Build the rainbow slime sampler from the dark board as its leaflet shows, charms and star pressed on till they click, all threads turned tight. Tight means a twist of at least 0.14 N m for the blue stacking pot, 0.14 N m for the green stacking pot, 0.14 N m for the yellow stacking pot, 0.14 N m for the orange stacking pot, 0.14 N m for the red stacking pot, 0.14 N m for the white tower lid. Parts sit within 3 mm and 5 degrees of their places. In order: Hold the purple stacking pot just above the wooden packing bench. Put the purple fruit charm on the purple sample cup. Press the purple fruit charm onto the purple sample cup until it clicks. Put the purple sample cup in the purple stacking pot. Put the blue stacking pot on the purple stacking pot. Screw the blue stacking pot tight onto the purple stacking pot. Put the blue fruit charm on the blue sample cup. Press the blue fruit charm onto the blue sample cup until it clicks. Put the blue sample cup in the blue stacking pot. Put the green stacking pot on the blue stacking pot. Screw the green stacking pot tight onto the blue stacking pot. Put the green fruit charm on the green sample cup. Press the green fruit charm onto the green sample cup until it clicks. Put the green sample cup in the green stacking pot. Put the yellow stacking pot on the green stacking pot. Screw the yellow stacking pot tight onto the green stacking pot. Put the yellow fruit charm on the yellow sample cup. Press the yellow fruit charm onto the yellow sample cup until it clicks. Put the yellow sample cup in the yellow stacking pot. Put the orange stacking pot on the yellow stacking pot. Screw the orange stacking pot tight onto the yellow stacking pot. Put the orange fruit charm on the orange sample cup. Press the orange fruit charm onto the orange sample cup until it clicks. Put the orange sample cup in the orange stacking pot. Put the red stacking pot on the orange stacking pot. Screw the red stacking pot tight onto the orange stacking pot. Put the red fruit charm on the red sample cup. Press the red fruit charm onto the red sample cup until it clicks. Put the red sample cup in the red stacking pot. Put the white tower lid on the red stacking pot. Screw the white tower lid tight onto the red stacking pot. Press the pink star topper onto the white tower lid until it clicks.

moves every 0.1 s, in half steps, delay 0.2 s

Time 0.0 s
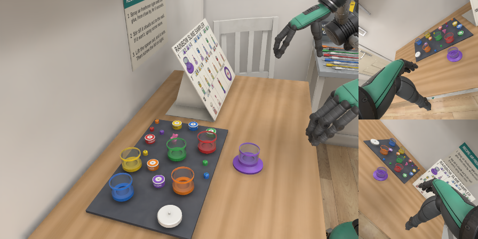C532 R585575451500600500400500508096t515488623i521606624m504606625r487607622l472604602e646575510 L575583358500600499600500492096t515512623i521394624m504394625r487393622l472396602e621573284

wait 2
R500502500 L500502500
Re507492504 Le506490496
Re515484505 Le510482494
Re519478507 Le515476492
R500504500e519478507 L500504500e513478491
Re521474506 L498504499e516474490
Re523470507 L498504499e518468491
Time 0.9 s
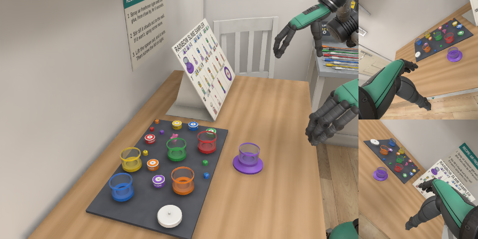C532 R585575451500600500400500508096t515488623i521606624m504606625r487607622l472604602e648572511 L575583358500600499600500491096t515512623i521394624m504394625r487393622l472396602e623570283

Re523468507 Le518466491
Re526464506 Le520462492
Re526464506 Le520462492
Re524464505 Le519462494
R500500500e525460504 Le518460495
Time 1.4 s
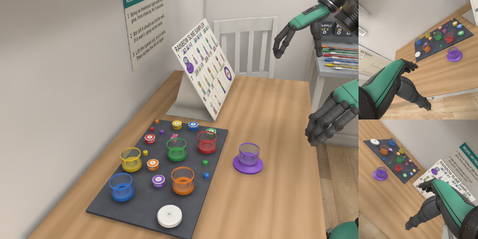C532 R585576451500600500400500508096t515488623i521606624m504606625r487607622l472604602e654564513 L575583358500600499600500491096t515512623i521394624m504394625r487393622l472396602e627561281

Re522464504 Le515464496
Re521462504 L500500500e515462496
R500498500e519462503 L498498499e515460496
Re517464502 Le513466497
Re513470500 Le510470498
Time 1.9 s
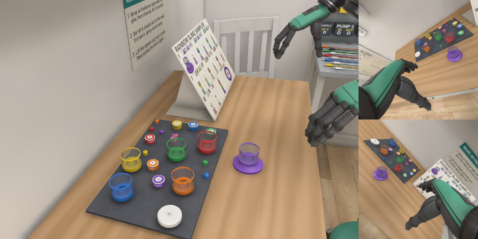C532 R585576451500600500400500508096t515488623i521606624m504606625r487607622l472604602e660554514 L575583358500600499600500491096t515512623i521394624m504394625r487393622l472396602e632551279

R500498500e511474501 L500498500e509474500
Re509478500 Le507478499
Re507482499 Le504482500
hold
R503496499e504492500 L502496501e503492499
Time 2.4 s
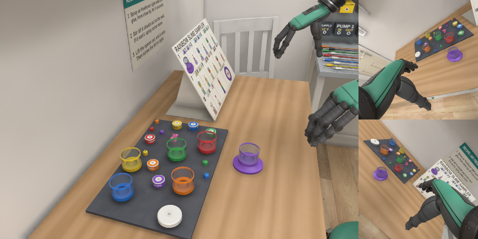C532 R585576451500600500400501508096t515488623i521606624m504606625r487607622l472604602e663546514 L575583358500600500600500491096t515512623i521394624m504394625r487393622l472396602e634543279

hold
R500494500 L500496500
hold
R500498500
hold
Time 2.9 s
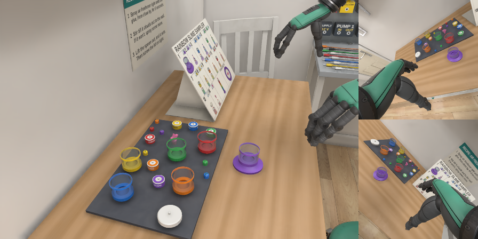C532 R585575451500600500400500508096t515488623i521606624m504606625r487607622l472604602e664544514 L575583358500600500600500491096t515512623i521394624m504394625r487393622l472396602e635541279

hold
B504503500
B510508500
B516514500
B522518501
B528522501
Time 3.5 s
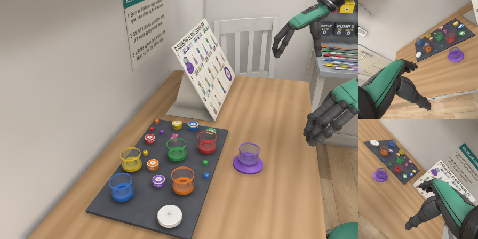C532 R583575450500600499400500508096t515488623i521606624m504606625r487607622l472604602e662544513 L573582357500600499600500491096t515512623i521394624m504394625r487393622l472396602e633541278

B532526501
B535529500
B538531500
B540532501
B540533501
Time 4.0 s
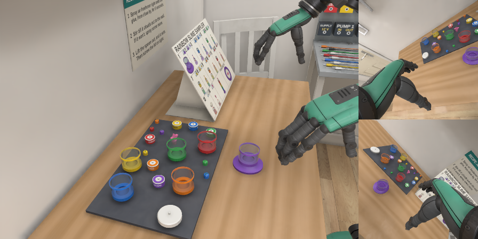C532 R565575437500600500400500508096t515488623i521606624m504606625r487607622l472604602e646544502 L556583345500600499600500491096t515512623i521394624m504394625r487393622l472396602e617541267

B540532501
B538531500
B536529501
B532527501
B528523501
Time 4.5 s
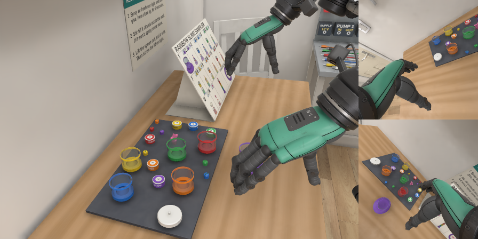C532 R543575422500600500400500507096t515488623i521606624m504606625r487607622l472604602e624544487 L533583329500600500600500492096t515512623i521394624m504394625r487393622l472396602e596541252

B523519500
B517514500
B511509500
hold
hold
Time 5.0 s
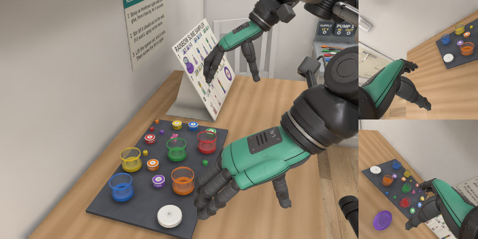C532 R530575412501600500400501507096t515488623i521606624m504606625r487607622l472604602e609544477 L521583320500600500600500492096t515512623i521394624m504394625r487393622l472396602e581541241

hold
hold
hold
hold
hold
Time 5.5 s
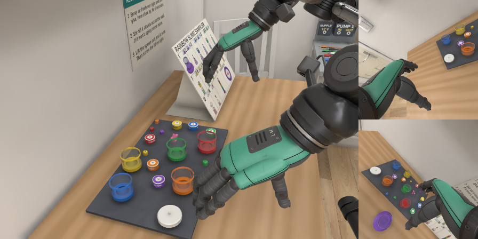C532 R530575412500600500400500507096t515488623i521606624m504606625r487607622l472604602e608544476 L520583320500600500600500492096t515512623i521394624m504394625r487393622l472396602e580541240

hold
hold
Ri499500500m500493500r500499500
Ri497500500m500467494r500480501l501492504
Ri495500500m501445473r501448487l503463506
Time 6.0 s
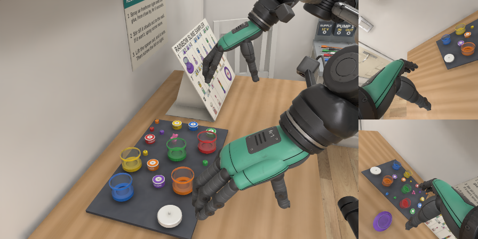C532 R529575412500600500400500507096t515488623i521606624m504606625r487607622l472604602e608544476 L520583319500600500600500492096t515512623i521394624m504394625r487393622l472396602e580541240

Rm502451457r502439457l507439486
Ri497500500m502475462r502461448l506449460
Rm501493480r502488463l504476457
Rm500498493r501499489l500497473
Rm500499495r500500498
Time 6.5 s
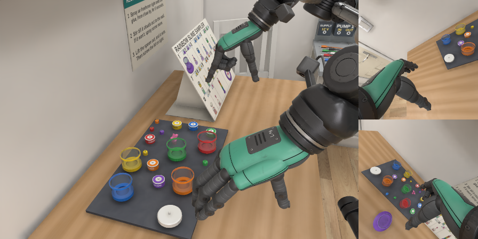C532 R529575412500600500400500507072t515488623i516605624m506545581r490540575l479539578e608544476 L520583319500600500600500492096t515512623i521394624m504394625r487393622l472396602e580541240

Rr500500498l500500496
Rr500500496 Lr500502500
Rr500500498 Li501500500m501500500r500520501l501508504
Rr500500499 Li502500500r501552487l503537506
Li502500500m502500500r502561457l507561486
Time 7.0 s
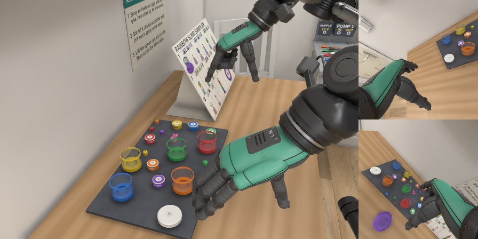C532 R529575412500600500400500507072t515488623i515605624m506543575r490540567l478539560e608544476 L520583319500600500600500492096t515512623i521394624m504394625r488394622l472396602e580541240

Lr502539448l506551460
Lr502512463l504524457
Lr501501489l500503476
Lr500500498l500500492
L501502503t500498501i500506501m500503500r500500497l500499495
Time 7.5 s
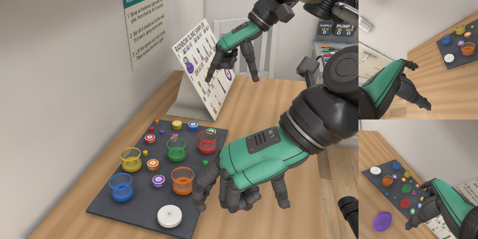C532 R529575412500600500400500507071t515488623i515605624m506543575r490540566l478539560e608544476 L520583319500600500600500492096t515512623i523394624m506394625r490460571l479462571e580541240

L506510519508502497500t500492501i500508501m500508500
L512520539520504496500t500489501i501507500m500511500
L516534566532506494500t500493500i501505500m500505500
L522546587540506491500t500499500i500501500
L527552598545508491500t500491501i500506501m500505500r500499499l501500499e479524510
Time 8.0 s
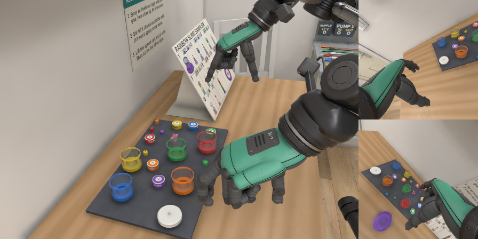C532 R529575412500600500400500507071t515488623i515605624m506543575r490540566l478539560e608544476 L522586325502600509599499490084t515503624i524403625m506403625r490460566l478460560e579542241

L529554604549508491500t500499500i500501500m500503500r500499500
L529554604550508489500
L528556605550510489500m500499500
L528556605549510491500t500501500
L528558605551508492500e464568536
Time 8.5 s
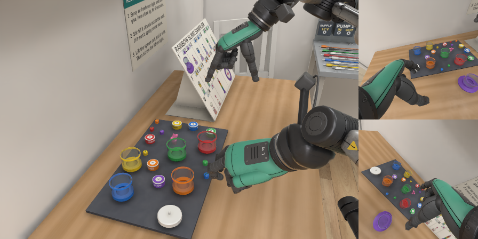C532 R529575412500600500400500507071t515488623i515605624m506543575r490540566l478539560e608544476 L529599353513587547598496482079t515500624i524406625m506406625r490459566l479460559e573550244

L528560605552508490500
L529562604550508489500
L524568590547508490500
L521572571545506491500
L514566547537504494500
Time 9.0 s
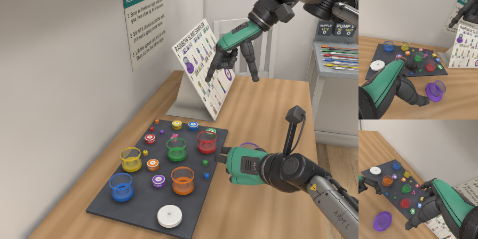C532 R529575412500600500400500507071t515488623i515605624m506543575r490540566l478539560e608544476 L536614381525558577596497472080t515501624i524405625m506406625r490459566l479460559e564570254

L510554529527502495500
L505530513514500498500
L503512504
hold
L500500500
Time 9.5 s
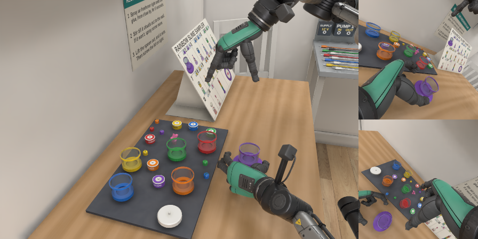C532 R529575412500600500400500507071t515488623i515605624m506543575r490540566l478539560e608544476 L539626391530538587595500468080t515501624i524405625m506406625r490459566l479460559e570596262

L501502503
L505512512
L511522523501500498500
L515526537
L516526544
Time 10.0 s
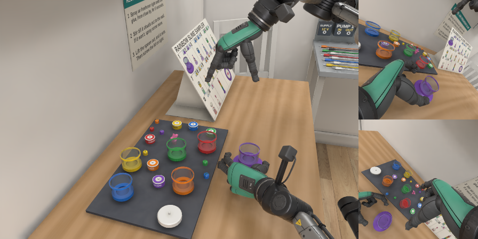C532 R529575412500600500400500507071t515488623i515605624m506543575r490540566l478539560e608544476 L540627392530538588595500468080t515501624i524405625m506406625r490459566l479460559e571598262

L518516549
L518504549e499522542
L514500540e497514534
L511498528
L505500513
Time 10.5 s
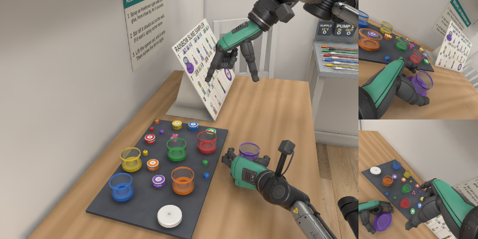C532 R529575412500600500400500507071t515488623i515605624m506543575r490540566l478539560e608544476 L544632404530537588595500468080t515501624i524405625m506406625r490459566l479460559e571606272

hold
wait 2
Lt500495500i500506500m500505500
hold
Lt500495500i500506500m500505500
Lt500495500i500506500m500505500
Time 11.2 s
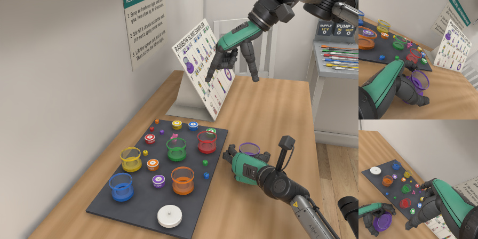C532 R529575412500600500400500507071t515488623i515605624m506543575r490540566l478539560e608544476 L545632407530537588595499468080t515500624i524406625m506406625r490459566l479460559e571607276

Lt500495500i500506500m500505500
Lt500495500i500505500m500505500
Lt500496500i500505500m500505500
Lt500496500i500505500m500505500
Lt500496500i500505500m500505500
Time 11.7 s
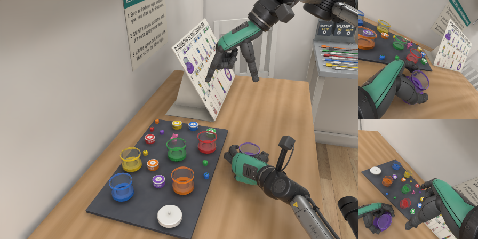C532 R529575412500600500400500507071t515488623i515605624m506543575r490540566l478539560e608544476 L545632407530537588595499468060t515491624i524417625m506415625r490459566l479460559e571607276

Lt500496500i500505500m500505500
Lt500496500i500505500m500505500
Lt499496500i499500500m501500500
Lt500496500i500502500m500502499r500500499
Lt500490499i500504500m500505499r500500497l500500498
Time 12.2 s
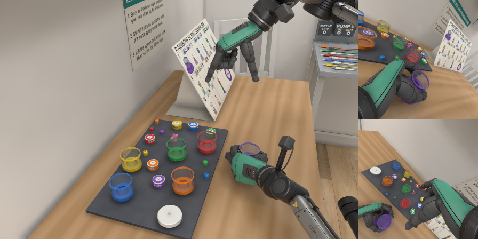C532 R529575412500600500400500507071t515488623i515605624m506543575r490540566l478539560e608544476 L545632407530537588595500468049t515486625i523424625m506421626r490459566l479460559e571607276

Lt501486498i500507499m500508498
Li499507499r500500497l500500497
Lt501486498i499509499m499510498r500500497
Ll501500498
Lr500500497l501499498
Lm500509498l500499498
Lt501485498r499500497l500500498
Ll500500498
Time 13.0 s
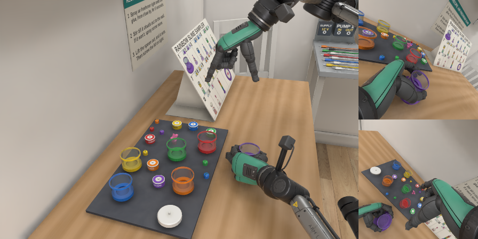C532 R529575412500600500400500507071t515488623i515605624m506543575r490540566l478539560e608544476 L545632407530537588595500468045t515484624i524425626m506423625r491459561l479460555e571607276

hold
L501500498r500499498l500499498
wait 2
L500482496r500498499
L497468492500498500500
L488466479500490500500
L481480462500480500500t502485498i499506499m500510498
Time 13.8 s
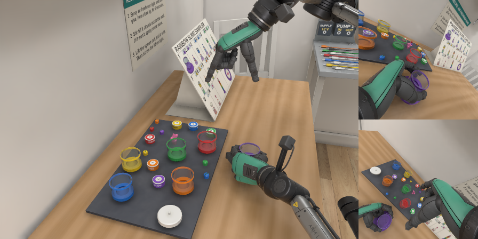C532 R529575412500600500400500507071t515488623i515605624m506543575r490540566l478539560e608544476 L545631407530537588595499468045t515484624i524426626m506423625r490458556l478459551e571607275

L476490445500472500500
L472496439502468501500e554528464
L470498438502468501500e552524468
L472502444501470498500
L479514461501478498500
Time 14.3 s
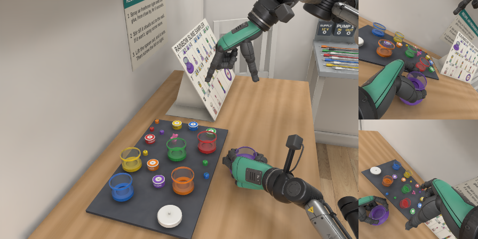C532 R529575412500600500400500507071t515488623i515605624m506543575r490540566l478539560e608544476 L539627396513538592599500486040t516482624i523429625m506424625r490457556l478459551e579610268

L488526479500488500500
L496528494
L499524497t499486498
L499516497
hold
